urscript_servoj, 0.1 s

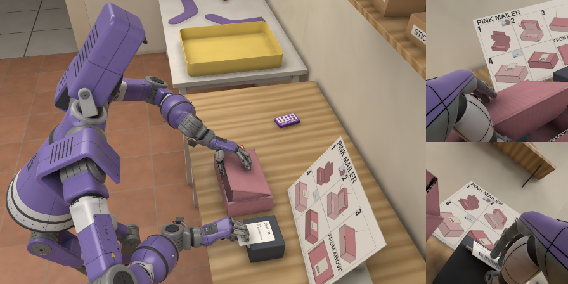R joints 50 71 -69 124 -50 -58 113, 492 -255 879, 73 0 -68, 68 1 73, 17, tips 15 30 124, 21 64 125, 4 60 125, -12 61 122. L joints 78 40 -70 118 19 -58 80, 520 5 900, 18 -40 -90, -96 11 -24, 72, tips 16 -17 126, 21 -104 125, 3 -104 125, -12 -105 122. Torso joints 417. Base. Camera 295 -1002 1985, 11 73 -68, 99 -16 -1
servoj([0.8734, 1.2421, -1.2096, 2.1699, -0.8796, -1.0181, 1.9754]) # right
rq_move(209) # right
set_thumb([0.015, 0.030, 0.124]) # right
set_index([0.021, 0.064, 0.125]) # right
set_middle([0.004, 0.060, 0.125]) # right
set_ring([-0.012, 0.061, 0.122]) # right
servoj([1.3554, 0.7016, -1.2291, 2.0671, 0.3365, -1.0146, 1.3910]) # left
rq_move(64) # left
set_thumb([0.016, -0.017, 0.126]) # left
set_index([0.021, -0.104, 0.125]) # left
set_middle([0.003, -0.104, 0.125]) # left
set_ring([-0.012, -0.105, 0.122]) # left
set_torso([0.417])
set_base([0.000, 0.000, 0.0000])

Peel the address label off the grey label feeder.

servoj([0.8741, 1.2418, -1.2091, 2.1692, -0.8781, -1.0175, 1.9748]) # right
rq_move(232) # right
set_thumb([0.015, 0.035, 0.124]) # right
set_index([0.021, 0.060, 0.125]) # right
set_middle([0.004, 0.055, 0.125]) # right
set_ring([-0.012, 0.056, 0.122]) # right
servoj([1.3245, 0.7049, -1.2318, 2.0676, 0.2827, -0.9934, 1.4041]) # left
rq_move(103) # left
set_thumb([0.016, -0.023, 0.126]) # left
set_index([0.021, -0.104, 0.124]) # left
set_middle([0.003, -0.101, 0.126]) # left
set_ring([-0.013, -0.098, 0.123]) # left
set_base([0.000, 0.000, -0.0002])
